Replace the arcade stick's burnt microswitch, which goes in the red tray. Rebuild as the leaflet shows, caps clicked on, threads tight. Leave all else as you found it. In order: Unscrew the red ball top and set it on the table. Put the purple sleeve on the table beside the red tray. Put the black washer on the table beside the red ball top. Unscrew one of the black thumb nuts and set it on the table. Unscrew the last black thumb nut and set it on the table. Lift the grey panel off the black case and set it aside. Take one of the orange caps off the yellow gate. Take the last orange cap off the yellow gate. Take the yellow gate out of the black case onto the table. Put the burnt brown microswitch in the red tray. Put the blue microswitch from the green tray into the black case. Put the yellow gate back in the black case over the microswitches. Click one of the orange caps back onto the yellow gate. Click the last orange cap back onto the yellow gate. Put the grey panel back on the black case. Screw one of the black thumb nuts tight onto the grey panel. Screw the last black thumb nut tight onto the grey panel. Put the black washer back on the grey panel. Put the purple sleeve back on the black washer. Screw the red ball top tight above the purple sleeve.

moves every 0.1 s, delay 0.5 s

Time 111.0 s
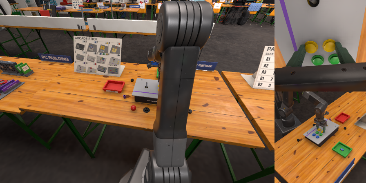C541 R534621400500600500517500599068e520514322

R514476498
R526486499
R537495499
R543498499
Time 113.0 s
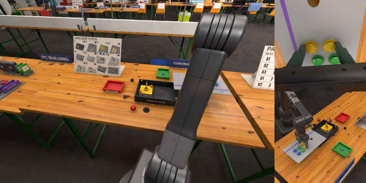C541 R603610400500600500517500599068e548522331

R509529499
R502525499
R500518499
R499512499
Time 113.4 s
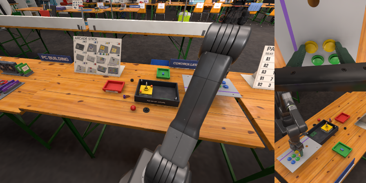C541 R619617400500600500517500599067e558529336

R499508500
R499506500
R499506499500500500514
R499503499500500500507
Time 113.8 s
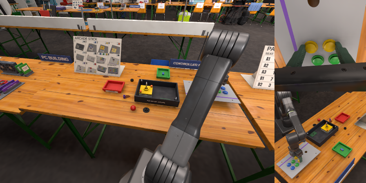C541 R622628400500600500517500599067e561532340

hold
hold
hold
hold
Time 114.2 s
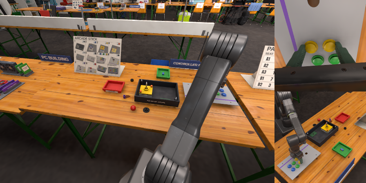C541 R622633400500600500517500599067e562534341

hold
hold
hold
R499487499
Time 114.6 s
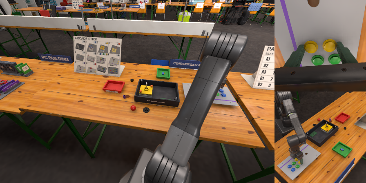C541 R622632400500600500517500599074e562534341

R496476499500500500495
R486475499
R473481499
R460485499
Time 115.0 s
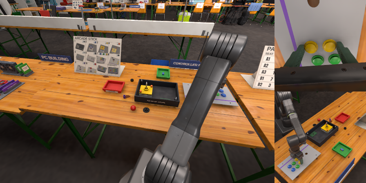C541 R622633400500600500517500599074e562534341

R450488498
R446489498500500500495
R446490498
R446490498500500501495
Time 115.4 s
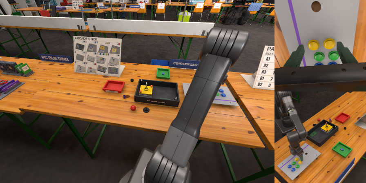C541 R616623400500600500517500599074e557529337

R446490497
R446490497500500500495
R446490498
R446491498500500501495
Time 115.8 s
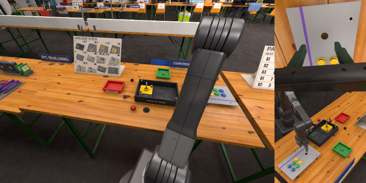C541 R593619399501600500517500598064e544521331

R446491498
R446491498500500501495
R446491497
R447491497500500500495
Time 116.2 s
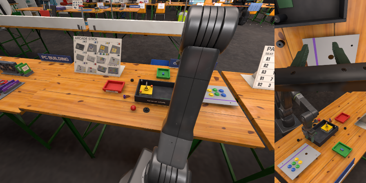C541 R570615398501600500517500598054e533515324

R447491498
R446493498500500501495
R446494498
R446497498500500501495
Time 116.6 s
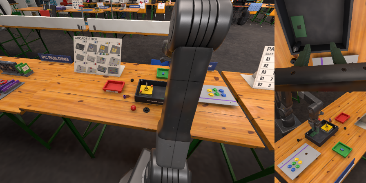C541 R546611397500600500517500598044e524512317

R448501498
R457510498
R468519498
R482524499
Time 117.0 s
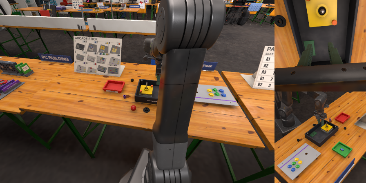C541 R522608397500600500517500598034e517510313

R492522499
R498513499500500500503
hold
hold
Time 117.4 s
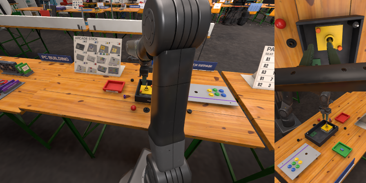C541 R503612396500600500517500598029e511511314

hold
R501500499501500501503
R501500499501500501495
R501499499500500500500
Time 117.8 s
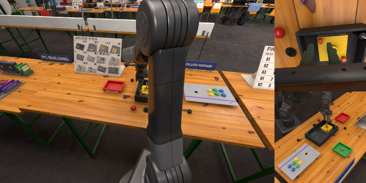C541 R501618396501600500517500598029e510512317

hold
R500499499500500500505
hold
R501504499
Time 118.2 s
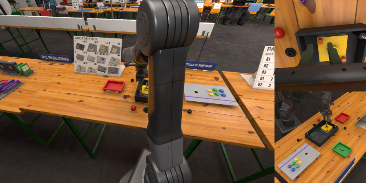C541 R501619396500600501517500598032e510512317

R501512499
R501516499
R501515499
R501513500
R500511499
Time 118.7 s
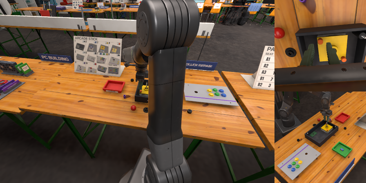C541 R501618396500600500517500598027e510512317

R500507499
hold
R501500499
R501499499500500500480
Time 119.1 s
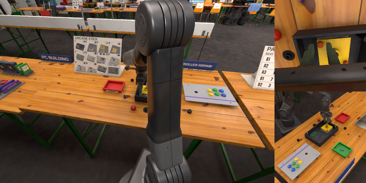C541 R501625396500600500517500598027e509514321

hold
hold
hold
hold
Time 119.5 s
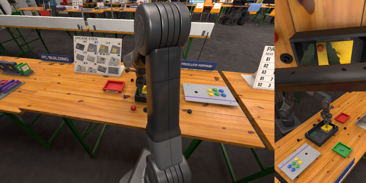C541 R501628396500600500517500598027e508514322

hold
hold
hold
hold
hold
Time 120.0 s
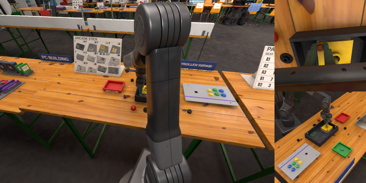C541 R501628396500600500517500598014e508514322

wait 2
R501497499
R501493499
R501487499
R500484498
R494477494
R487472489
R475479480
R466489472
R461496468
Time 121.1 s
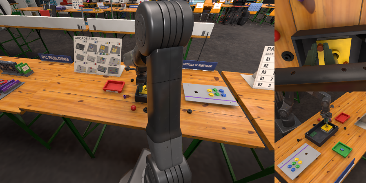C541 R501623396500600500517500598014e509513319

R460501468
R464507472
R471513477
R483522485
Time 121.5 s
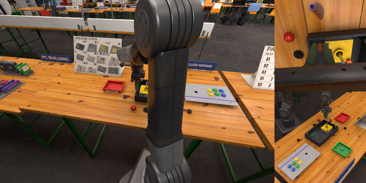C541 R491615388500600501517499598014e509510309

R493529493
R499532498
R501529500
R501522500
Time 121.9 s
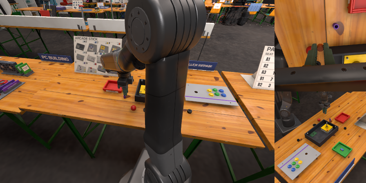C541 R475618376500600500517499598014e506509304

R501515499
R501512499
R501510499500500500514
R501506500500500500513
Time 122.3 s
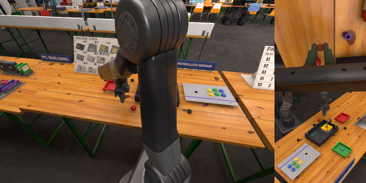C541 R473631374500600500517500598014e500512310

hold
hold
hold
hold
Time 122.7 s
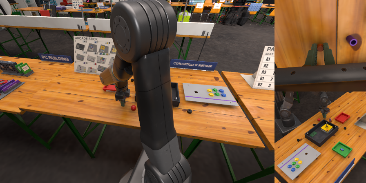C541 R473637374500600500517500598014e498513313

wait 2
R500488499
R501476499
R502465500
R504459503
R514459510
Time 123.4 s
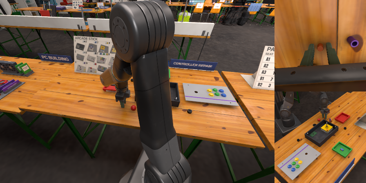C541 R474637374500600500517500598027e498513313

R525463517
R533473523
R538482527
R541488530
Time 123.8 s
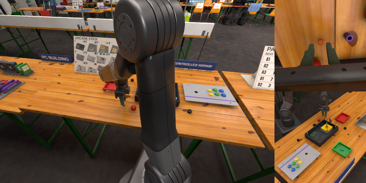C541 R474626375500600500517500598027e504510306

R542490530
R542492530
R542494530
R542498530
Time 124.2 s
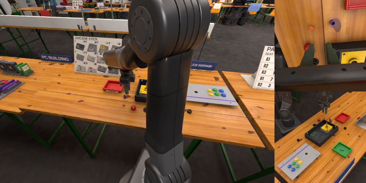C541 R485612383500600500517500598027e509509306

R540503528
R533512523
R524520516
R513522509
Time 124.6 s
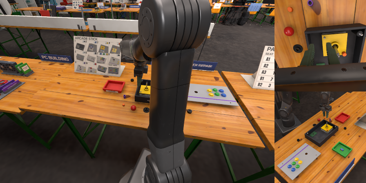C541 R503608396500600500517500598027e512511314

R505520503
R501512500
hold
hold
